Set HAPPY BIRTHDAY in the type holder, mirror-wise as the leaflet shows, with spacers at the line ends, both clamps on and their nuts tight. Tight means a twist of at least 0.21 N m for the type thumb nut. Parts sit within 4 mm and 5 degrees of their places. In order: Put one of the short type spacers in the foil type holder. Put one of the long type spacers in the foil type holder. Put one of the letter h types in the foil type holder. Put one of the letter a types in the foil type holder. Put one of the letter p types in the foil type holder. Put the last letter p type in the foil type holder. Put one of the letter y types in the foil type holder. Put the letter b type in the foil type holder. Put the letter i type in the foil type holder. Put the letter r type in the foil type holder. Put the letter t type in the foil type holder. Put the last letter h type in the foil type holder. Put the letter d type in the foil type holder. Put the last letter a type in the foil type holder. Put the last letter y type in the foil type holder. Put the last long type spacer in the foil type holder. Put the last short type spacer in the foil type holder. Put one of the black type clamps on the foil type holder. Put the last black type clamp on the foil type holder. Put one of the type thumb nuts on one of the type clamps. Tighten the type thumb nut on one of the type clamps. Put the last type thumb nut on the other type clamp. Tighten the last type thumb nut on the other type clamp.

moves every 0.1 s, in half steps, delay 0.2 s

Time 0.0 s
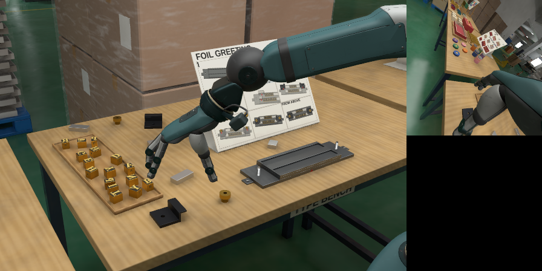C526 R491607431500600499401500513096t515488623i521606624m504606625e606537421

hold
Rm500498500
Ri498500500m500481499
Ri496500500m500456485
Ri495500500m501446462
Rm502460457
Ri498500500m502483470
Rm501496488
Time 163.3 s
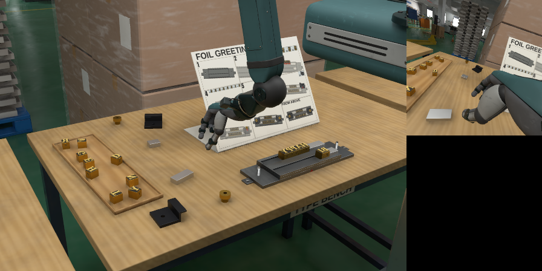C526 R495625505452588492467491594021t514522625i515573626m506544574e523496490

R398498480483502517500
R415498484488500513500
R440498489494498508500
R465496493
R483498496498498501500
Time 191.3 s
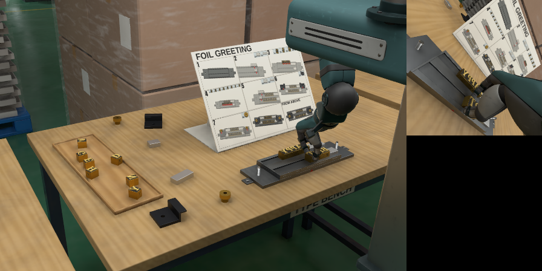C526 R574640516521597511458500591012t515528624i515565625m507544566e573510528

Rt500499500i500501500
Rt500497500i500503500
Rt500496500i500504500
hold
Ri500502500m500499503
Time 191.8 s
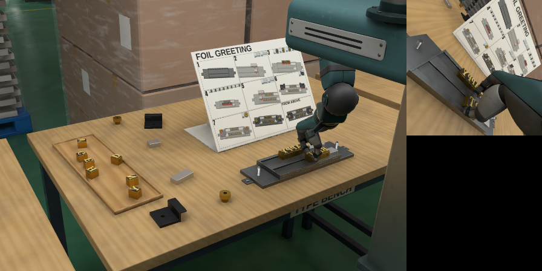C526 R574640516521597511458499591015t515526624i515567625m507544566e573510528

Ri500501500m500499505
Rm500500506
Rm500500502
Rm499500502
Rm499500502
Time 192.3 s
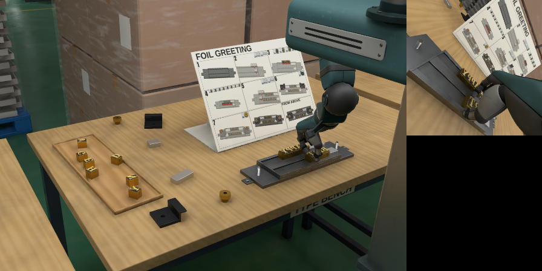C526 R574640516521597511458500591018t515523624i515570626m507544572e573510528

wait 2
R500488500m500500501
R496474498500498500500
R479456497500492500500
R457446493498486501500
R421454489498476504500
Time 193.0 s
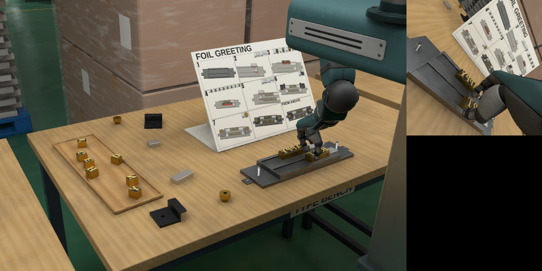C526 R573637516521597511457500590018t515523624i515571626m506543574e571506528

R393472484498470507500
R376488482497468508500
R371496482495468510500
R370500481494472511500
R368500479494476511500
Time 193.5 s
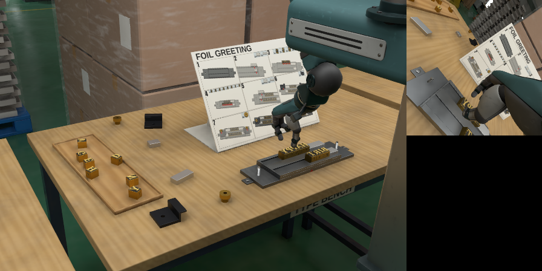C526 R550628513514598513437499577018t515523624i515571626m506543574e544496520

R367500480492480512500
R368500482491482511500
R370498481491486511500
R368498479489490512500
R367498480488492510500
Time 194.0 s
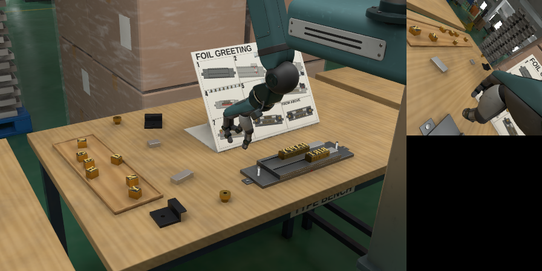C526 R516628509503600508423497564018t515523624i515571626m506543574e523490503

R368500482488494510500
R370500481488496508500
R371498479488498508500
R371498482488498508500
R371498482488500508500
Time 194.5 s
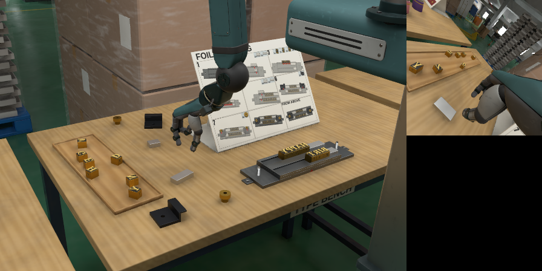C526 R483628504495600497420497560018t515523624i515571626m506543574e512489489

R371500482490500506500
R371500482490500506500
R374502482491500505500
R379508483491500505500
R400526486
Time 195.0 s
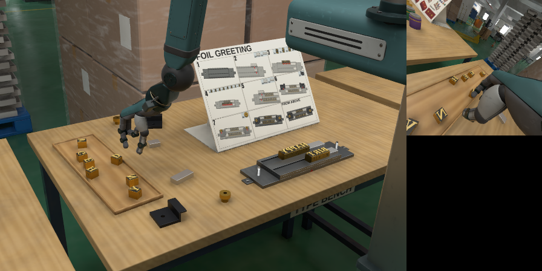C526 R449629500490599488420499560018t515523624i515571626m506543574e506496479

R427542489495500504500
R462544496
R487534500
R500518503
hold
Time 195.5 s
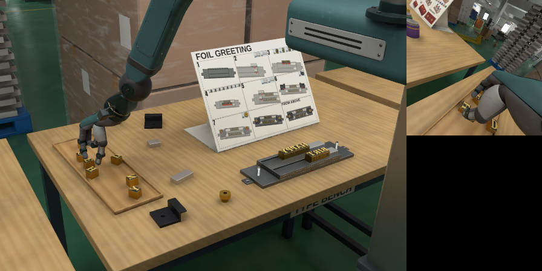C526 R429636497488598483420500560018t515523624i515571626m506543574e505512474

hold
hold
hold
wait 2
R502512499
R503522500
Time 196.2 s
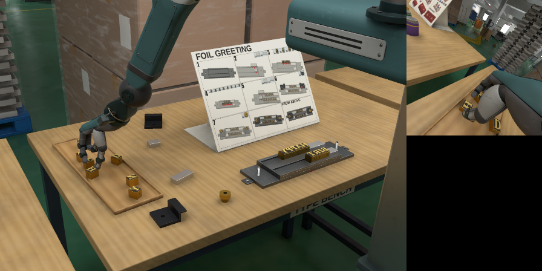C526 R429638497487598483420500560018t515523624i515571626m506543574e505513474

R503528500500502500500
R501524502498502501500t501505500i500494500
R500516500
Rt500505500i500494500
R500500500t500505500i500494500
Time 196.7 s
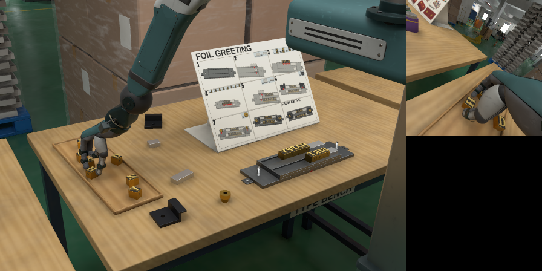C526 R430643497487598483420500560015t515526624i515568626m506543574e506519474

Rt500504500i501494500
Rt500504500i500499499
Rt500502499i500495498
Rt500502499i500494498m500500498
R500500500502498499500t500502499m500500497
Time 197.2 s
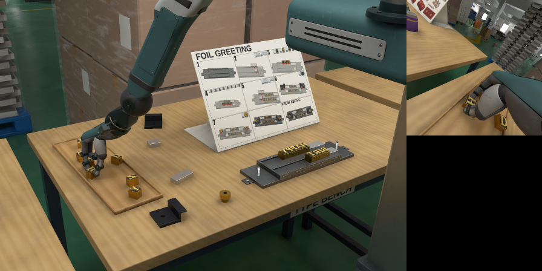C526 R430643497487598483420500560008t515530625i515564626m506543574e506519474

R502500499506490495500t500503499m500500497
R502500496513478491500i500496499m500500497
R501498492525460486500
R502498487538442483500
R502500487547432484500
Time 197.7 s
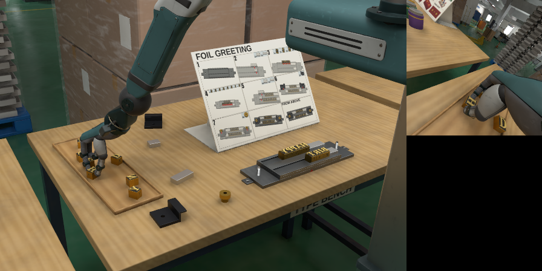C526 R430644497493599489414500551009t515529624i515562625m506544570e506519473

R501500489550430488500
R501502489554430495500
R504502489558432503500
R508504491560438509500
R508504491559446513500
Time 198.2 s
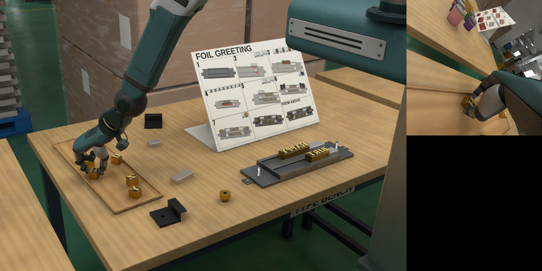C526 R430644495497595531400499493009t515529624i515562625m506544570e504518470

R506506492547462515500
R505504496532476512500t500503500i500498500
R503502500517490507500t500501500i500499500
Rt500499500i500501500
Rt500497500i500503500
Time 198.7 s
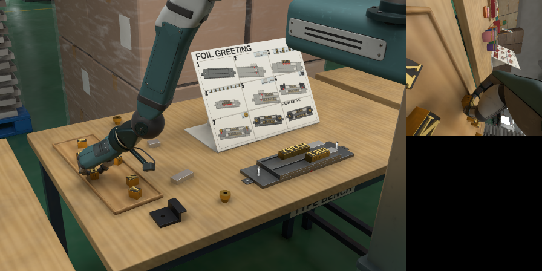C526 R431644495471574561410500457009t515529625i515563626m506544570e505522468

R500500500500500500500t500495500i500505500
Rt500495500i500507500m500500502
Rt500497500i500505500
Rt500499500i500502500m500500502
Rm500500502
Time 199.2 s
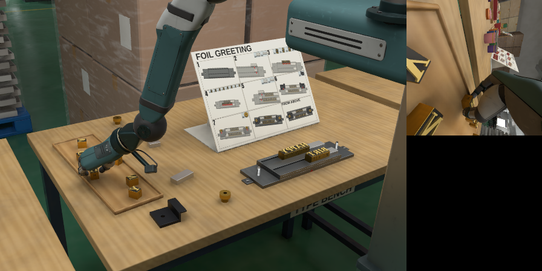C526 R431644495471573561410500457017t515524625i515569626m506544571e505522468

Rm500500502
R500498500t500498500i500503500m500500502
R500488500497502500500
R501476502491508502500
R500476506468528509500
R498484507443548517500
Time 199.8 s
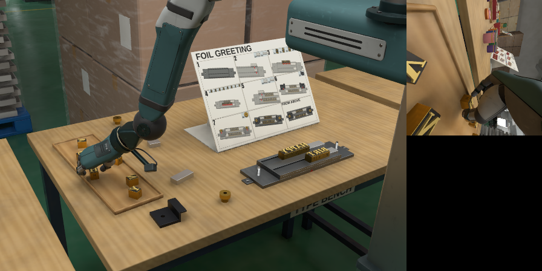C526 R431642495471575560409498459021t515522625i516573626m506544574e504519468

R498490510426560522500
R499492511422566523500
R502494511422568525500
R505496512420568527500
R505496509421568528500
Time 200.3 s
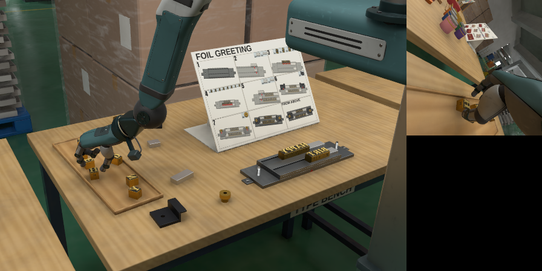C526 R431639495476595519406473519022t515522625i516573626m506544574e505516472

R506498510421568528500
R506500510426564527500
R507502508432558525500
R505500506448546519500
R504500505465530514500
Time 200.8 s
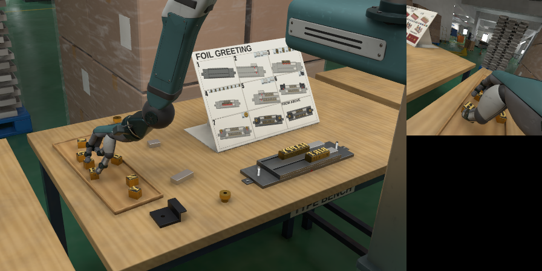C526 R431639496452584476441489580022t515522625i516573626m506544574e506518475

R503500503482516507500
hold
hold
hold
hold
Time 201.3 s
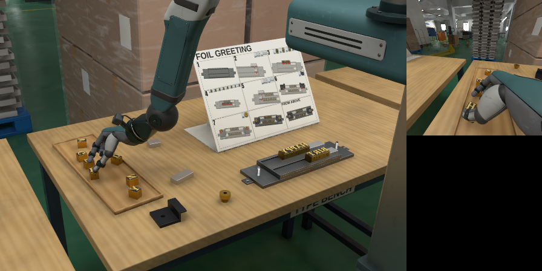C526 R431639496443577470454500589022t515522625i516573626m506544574e507518475

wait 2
R502510499
R503520500
R501526502
R500524503t500506500i499494500
R501516502
Rt500506500i500493500
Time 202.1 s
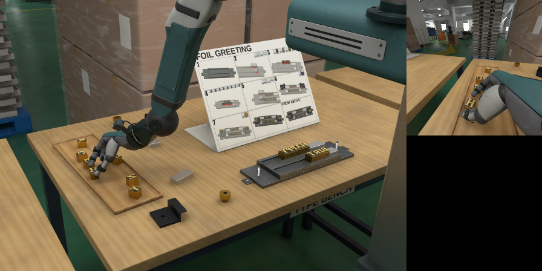C526 R431643496443577470454500589020t515523625i515572626m506544574e508523475

Rt500505500i500493500
Rt500505500i501493500
Rt500501499i500497499
R502500499502498499500m500500499
R499500498506494492500
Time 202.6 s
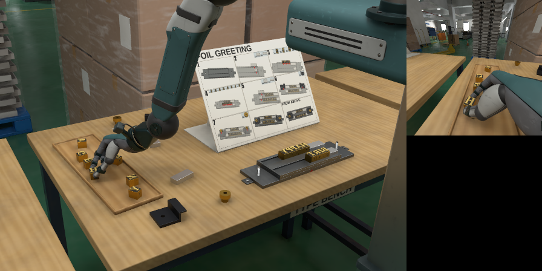C526 R432644496443577470454500589011t515528625i515565627m506544574e508524475

R496498498511486482500
R493496498521472469500
R490494498530458458500
R489494496537446457500
R489494496541438459500
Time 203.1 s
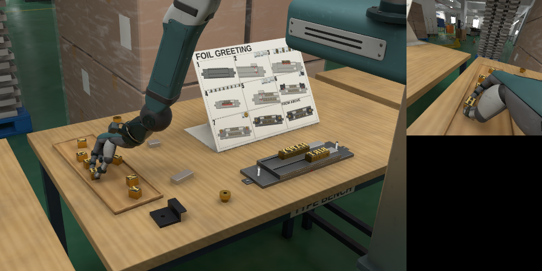C526 R431644496465590474438499578012t515527624i515565626m506544573e507520475

R492496494544434465500
R493496492545430472500
R496498490548430479500
R498500491549430487500
R501502489550434494500
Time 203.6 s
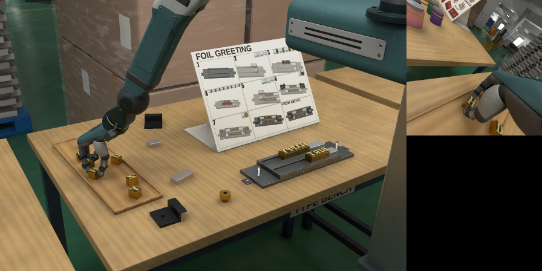C526 R431644496500600504404499529012t515527624i515565626m506544573e505518472

R502502490548440498500
R502500493537454500500
R502500496525472502500
R502500499513486502500
hold
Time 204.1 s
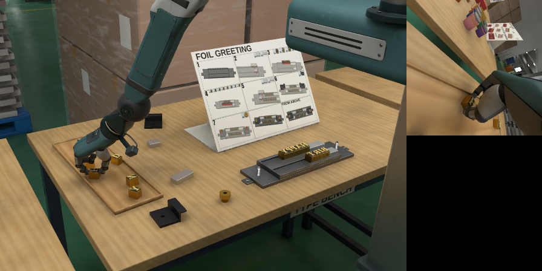C526 R431644495493592539401500483012t515527624i515565626m506544573e504518470

hold
R500498500t500504499i501497499m500500499
R500494500t500506499i501495499m500500497
R500484500i501495499
R503470500t500506499m500500497
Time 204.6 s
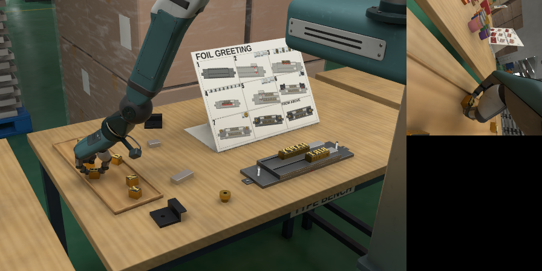C526 R431643495492591540402500481012t515527624i515565625m506544572e504517470

R516448500m500500497
R535432504500504500500i500494499m500500497
R572438509499508498500m500500497
R607456516499510498500
R629478521499512498500
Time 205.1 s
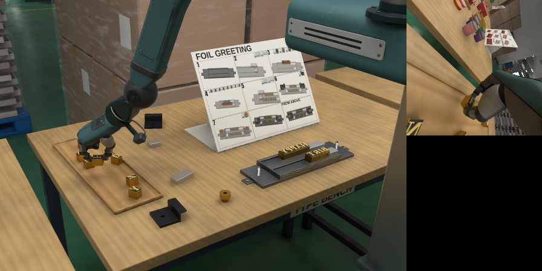C526 R438631496493591540401499484011t515528624i515565626m506544567e503500472

R635492521499514498500
R637500521499518498500
R636502523499518498500
R636502523499520498500
R635500521499522498500
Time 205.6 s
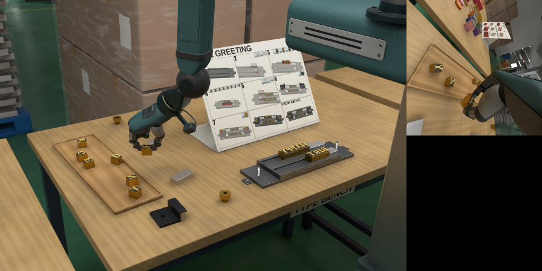C526 R472628500498592540400499497011t515528624i515564626m506544566e508490481

R636500523499524498500
R636502523499526498500
R636502523499528498500
R636500523500530500500
R636500523500534500500
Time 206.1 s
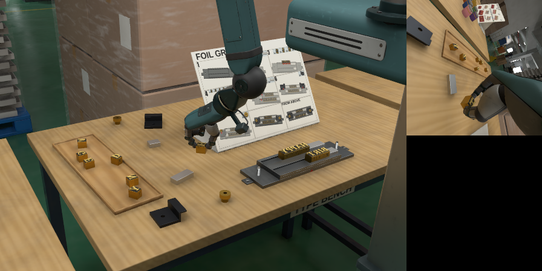C526 R506628504507593537402500518011t515528624i515564626m506544566e516492495

R636500523500536500500
R636500523499540498500
R636500523499544498500
R636502523500546500500
R633504522500548500500
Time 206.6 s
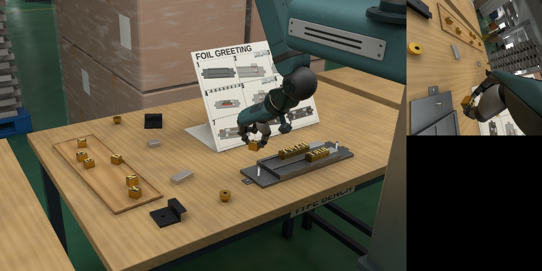C526 R541628509518593532413500549011t515528624i515564626m506544566e535499514

R619510519500546500500
R599518517500538500500
R563524512499524498500
R532524507499512498500
R513516502
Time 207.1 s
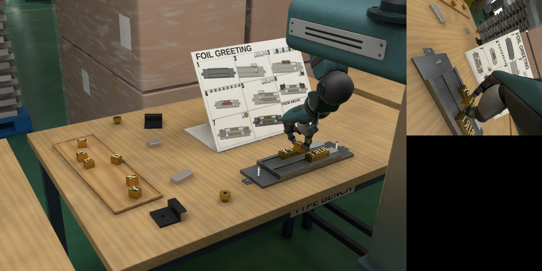C526 R567631513527593523435500576011t515528624i515564626m506544566e562506526

hold
hold
hold
R500500500
hold
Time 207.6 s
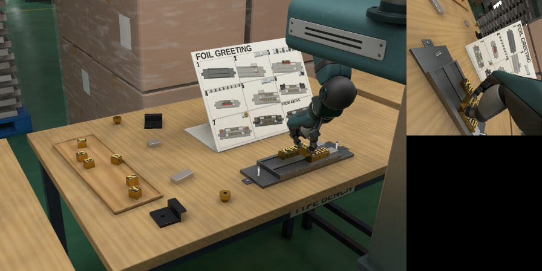C526 R569633513528593523437500577011t515528624i515564626m506544566e564508527

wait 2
R500510500
R500518500502498499500
R499522498
R499520498
R499518498
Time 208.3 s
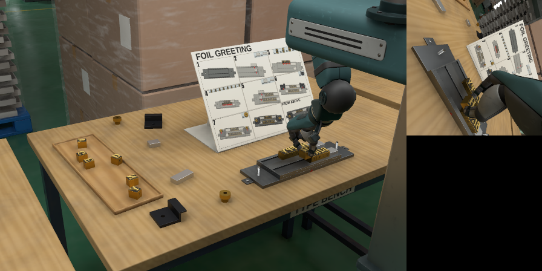C526 R569636513528593523436500577011t515528624i515564626m506544566e564511526

R500512500
R500508500
R500508500
R501506502
R504502502502500499500
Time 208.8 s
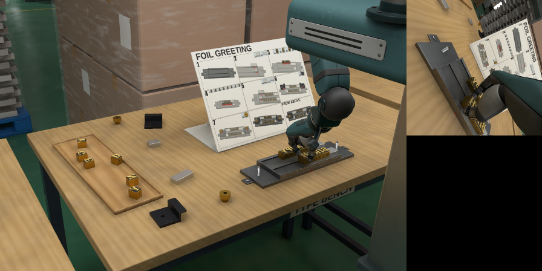C526 R568640513528593523436500577011t515528624i515564626m506544566e564514526

R505498503
R505500503502500499500
R503500503502500499500
R501502502t501504500i501496499
Rt500501500i500499500
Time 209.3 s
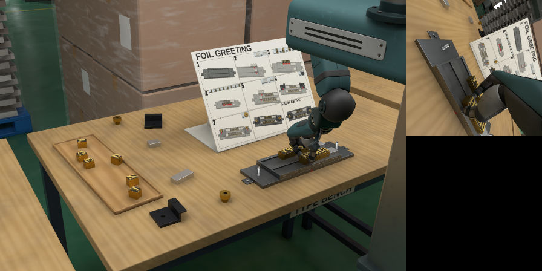C526 R569640513529593524436500577011t515528624i515564626m506544566e565515526

Rt500499500i500501500
Rt500497500i500503500
Rt500495500i500505500
Rt500495500i500506500m500500502
Rt500498500m500501504
Ri500501500
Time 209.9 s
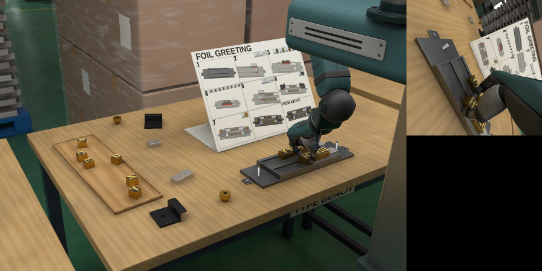C526 R570640514529592525436500577018t515523625i515569626m506544566e565515526

Rt500501500m500501503
Rm500500502
Rm500500502
Rm500500502
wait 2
R500488500t500499500i500501500m500499501
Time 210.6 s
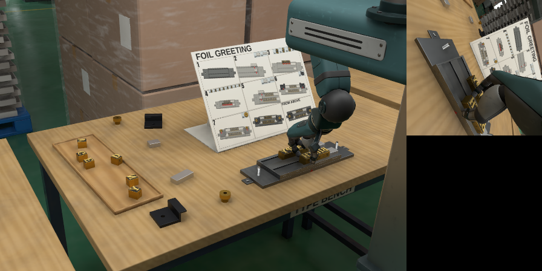C526 R570640514529592525436500577020t515523625i515571626m507545573e565515526

R497474500500498500500
R483456499498494501500m500499501
R462446499500488503500
R428454499497480505500
R397470500495472507500
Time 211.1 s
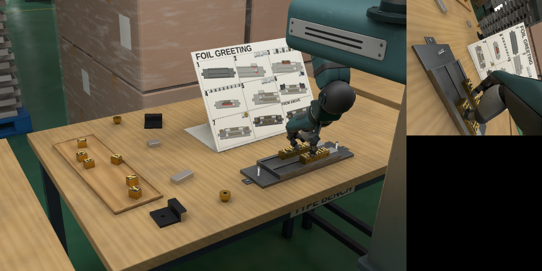C526 R566632514527593526433499574021t515522625i515572626m507543574e561507526

R379486501494472508500
R374494501492474509500
R372498499491478511500
R372498499491482511500
R371498501488486510500
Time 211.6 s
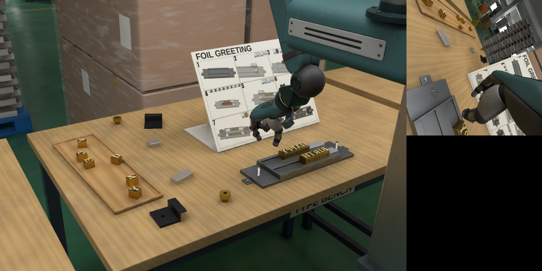C526 R537628514515596525418498557021t515522625i515572626m507543574e536495514

R370498499488490510500
R370498499487494509500
R372498499487496509500
R372498499487498509500
R372498499488498508500
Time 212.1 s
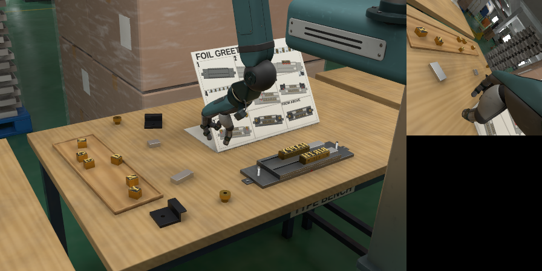C526 R504628515506599515414497551021t515522625i515572626m507543574e521489501

R371498501487500506500
R371498501487502506500
R372498499487502506500
R374500498490502506500
R372504499491500505500
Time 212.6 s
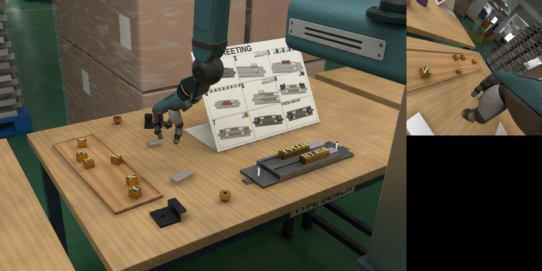C526 R471628515501600504414499551021t515522625i515572626m507543574e513490491

R379510501493500504500
R403526501493502504500
R431542499
R465542499497502503500
R489532499
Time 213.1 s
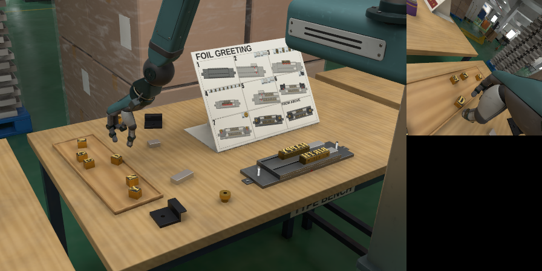C526 R443634515498600496415500552021t515522625i515572626m507543574e509504484

R500516500
hold
hold
hold
hold
hold
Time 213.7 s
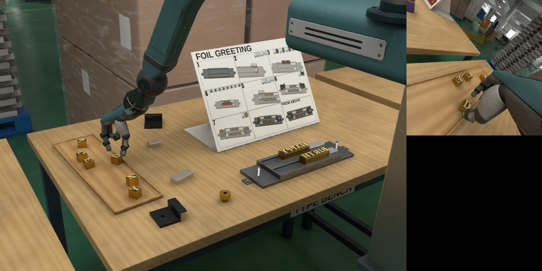C526 R442638515497600496415500553021t515522625i515572626m507543574e509509484

hold
R501512502
R501522502
R501528502
R501526502t500506500i500492500
hold
R501506502t500506500i500492499
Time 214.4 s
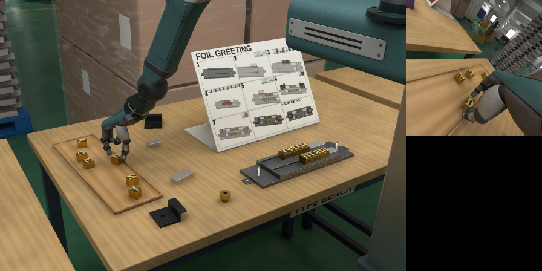C526 R442643515498600496415500553019t515523625i515570626m507543574e510515484

R500500500t500505500i500497499
Rt500501499i500495499
Rm500500499
R500500500502498499500
R498500501507488496500
R496500501515476493500
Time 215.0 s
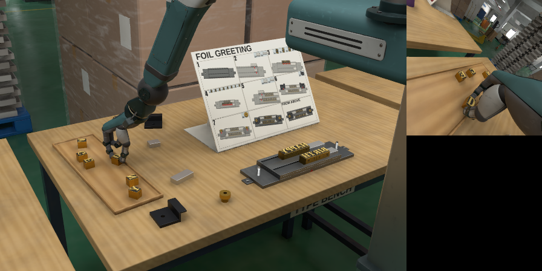C526 R442644515497600496415500553012t515526624i515564626m507543573e510516484

R495500497528460489500
R496500493536446487500
R498500494533452490500
R500500497523468493500
R500500497513484497500
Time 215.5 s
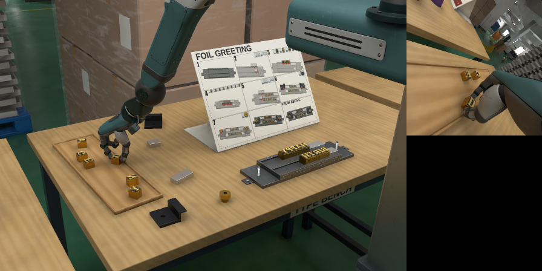C526 R441644515504598518403499523013t515526624i515563626m507543573e509516482

hold
hold
R500500500500500500500
Rt500505499m500500499
Rt500507499i501495499m500500497
R500496500t500508499m500500497
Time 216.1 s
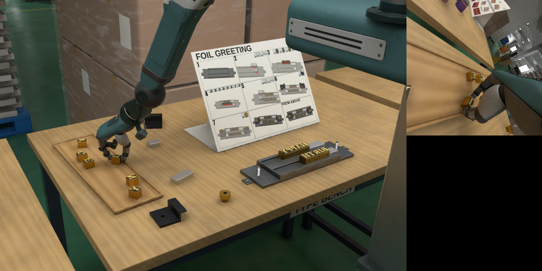C526 R441644515503596526401500512013t515526624i515563626m507543573e509516481

R500484500m500500497
R503470500500502500500t500506499m500500497
R516446500494508500500i500493498m500500497
R535430501485520497500i501493498
R572436504469542495500
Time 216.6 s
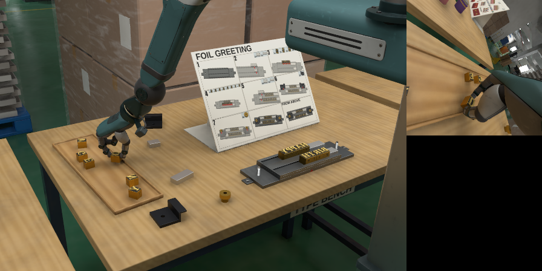C526 R442640515503597526401500513011t515527624i515564626m507544568e508509482

R606456506455564491500
R624478509447582490500
R624492509448590489500
R620502507450594488500
R614502507453596485500
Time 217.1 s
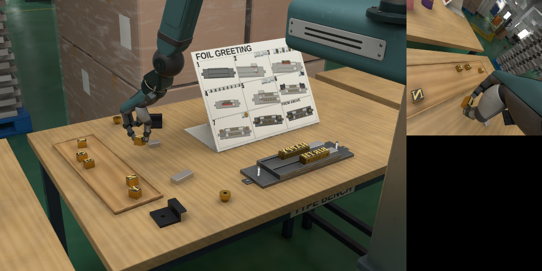C526 R464628514511599488419516557011t515527624i516563626m507544567e513489490

R610502508457598484500
R607504505462598483500
R606504503465600480500
R605502502468600478500
R602502499471600475500
